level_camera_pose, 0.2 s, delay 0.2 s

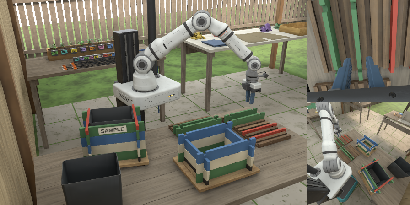R 531 713 1555, 0 100 0, 38 0 -92, 23. Base. Camera 880, -1 41 91, 100 3 0
R633678639500600500538500408023 B500500500

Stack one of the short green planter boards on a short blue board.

R635679641500600500538500408023
